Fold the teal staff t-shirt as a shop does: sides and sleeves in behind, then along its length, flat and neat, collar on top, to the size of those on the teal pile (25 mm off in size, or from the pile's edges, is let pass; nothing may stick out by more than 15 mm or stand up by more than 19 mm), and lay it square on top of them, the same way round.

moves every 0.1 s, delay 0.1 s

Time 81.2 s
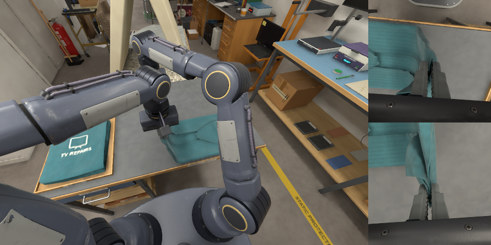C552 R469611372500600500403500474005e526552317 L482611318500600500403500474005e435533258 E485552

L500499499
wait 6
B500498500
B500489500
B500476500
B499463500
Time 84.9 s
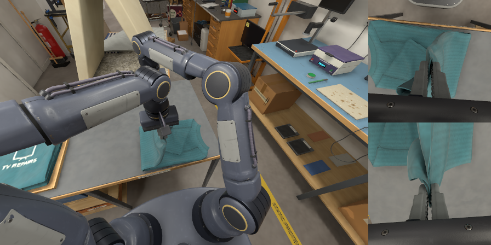C552 R469611372500600500403500474005e526552318 L482611318500600500403500474005e435533258 E485552

R505508500 L505508500
R506510500 L506511500
R507512501 L507513501
R507514501 L507514501
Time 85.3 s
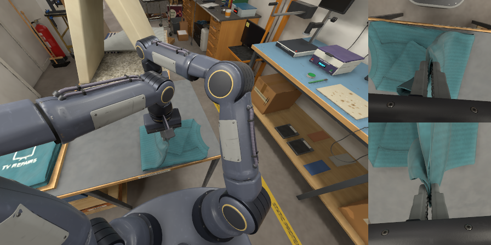C552 R471615372500600500404500474005e528551318 L484615318500600500403500474005e436534260 E485552

R508515501 L508515501
R509516501 L508516501
R509515502 L508516501
R509515502 L509516501
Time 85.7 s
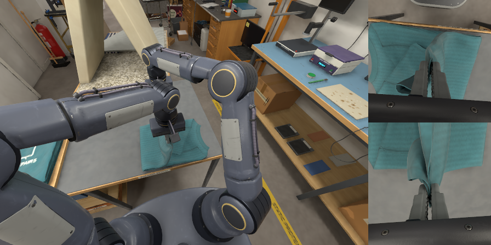C552 R475622373500600500404500473005e530552319 L488622319500600500403500474005e439534264 E485552

R509515501 L509515501
R509514501 L510514502
R511513502 L511514502
R512513502 L512514502
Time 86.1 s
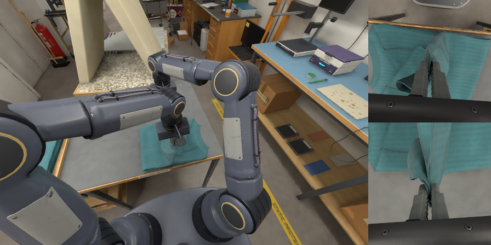C552 R479629374500600500404500473005e532552320 L492629321500600500404500474005e443536268 E485552

R511513502 L511513502
R511513502 L511513502
R511513502 L511513502
R511514502 L511514502
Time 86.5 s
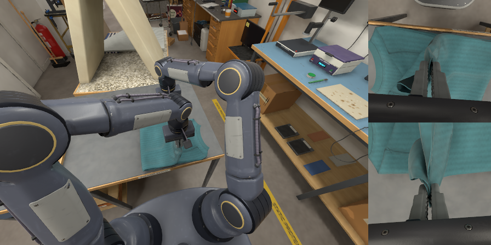C552 R484635376500600500404500473005e534553321 L496635322500600500403500474005e448538273 E485552

R511514502 L511514502
R511513502 L511513502501500500500
R512513502 L512513502
R512513502 L512513501
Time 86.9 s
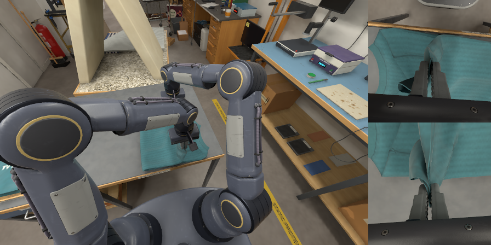C552 R488641377500600500404500473005e536554322 L501641323500600500403500474005e452540277 E485552

R511513502 L511514501
R510513502 L511513502
R511513502 L511513502
R511513502 L511514502
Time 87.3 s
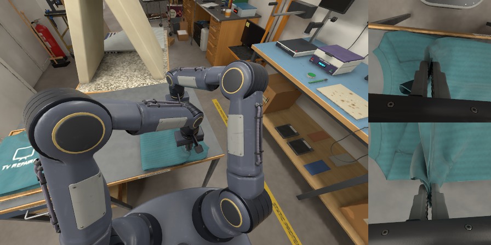C552 R493647378500600500404500473005e538555324 L506647324500600500403500474005e458543281 E485552

R511513502 L511514502
R511513502 L511513502
R511513502 L511513502
R510513502 L510513502
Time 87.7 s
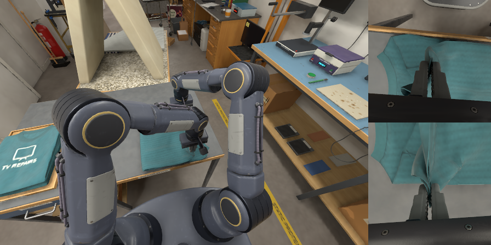C552 R498653380500600500404500473005e540556325 L511653325500600500403500474005e463546285 E485552

R509512501 L508512501
R507509501 L507510501
R506507500 L506508501
R504505500 L504505500
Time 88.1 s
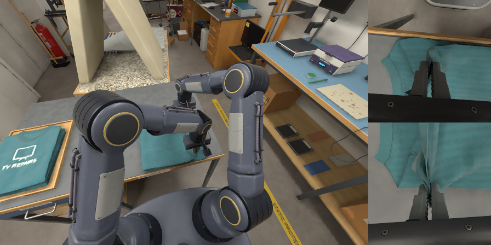C552 R502658381500600500404500473005e541558327 L515658327500600500404500474005e467550288 E485552

R503504500 L503503499
L501502499
hold
hold
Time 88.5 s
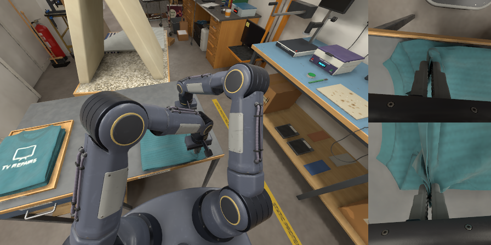C552 R503660381500600500404500473005e542559328 L516660327500600500404500474005e469551289 E485552

hold
L500499499
hold
R499499499
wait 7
R502501499 L502502500
R504504500 L504505500
R506506500 L505506500
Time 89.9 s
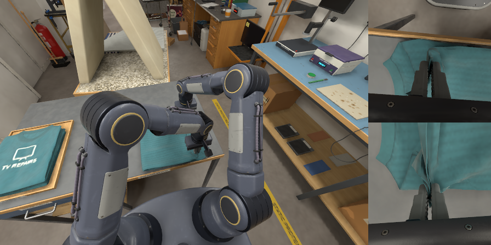C552 R503660381500600500404500473005e542559328 L516660327500600500403500474005e470551289 E485552

R506507500 L505506500
R506507500 L506507500
R506506500 L506507501
R506506500 L505506501
